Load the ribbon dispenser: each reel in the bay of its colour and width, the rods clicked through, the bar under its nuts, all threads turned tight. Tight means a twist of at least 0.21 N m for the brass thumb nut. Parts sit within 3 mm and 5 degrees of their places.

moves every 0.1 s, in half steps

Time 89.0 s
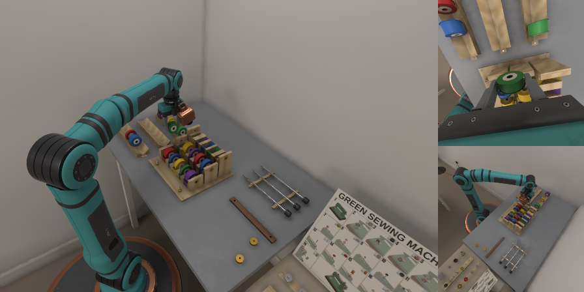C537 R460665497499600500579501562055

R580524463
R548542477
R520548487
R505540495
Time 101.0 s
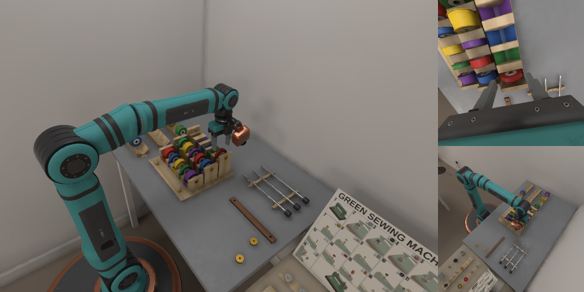C537 R513665469500600499579500561061

R429452586497500497500
R417476597492498494500
R414498602490498494500
R413512604490500494511
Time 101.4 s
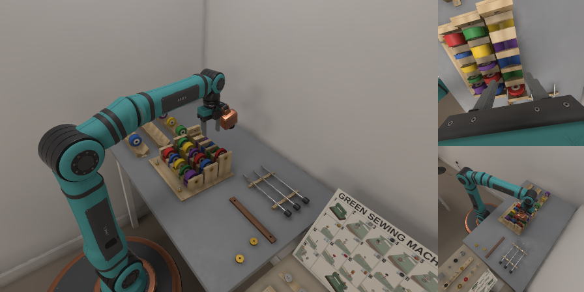C537 R501659484504600496579500562061

R415522604492500494500
R414526602492500494500
R414532602492500494500
R414534602492500494500
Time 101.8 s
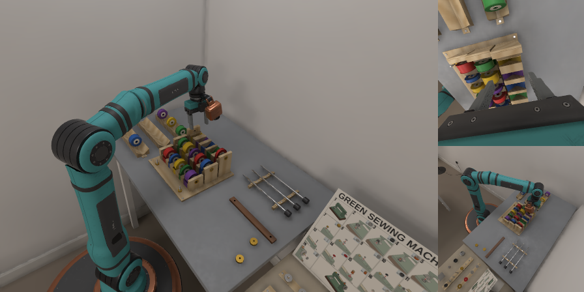C537 R487663502508599490579500562072

R414536602492500494500
R416538599492500494500
R417544597493500495500
R422548592495500497500
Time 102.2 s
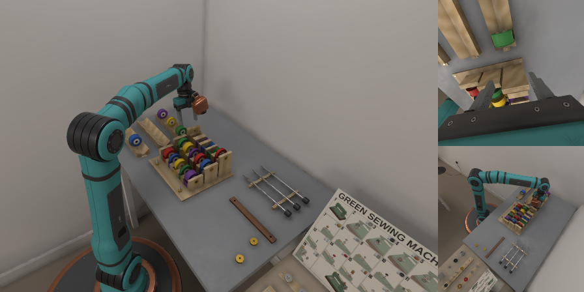C537 R473670519512598485579500562072

R437552574498500498500
R455554553
R474546529
R488532511
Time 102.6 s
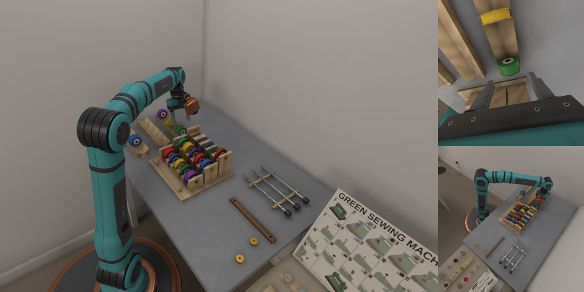C537 R464678529513598484579500562072

R496516501
hold
hold
hold
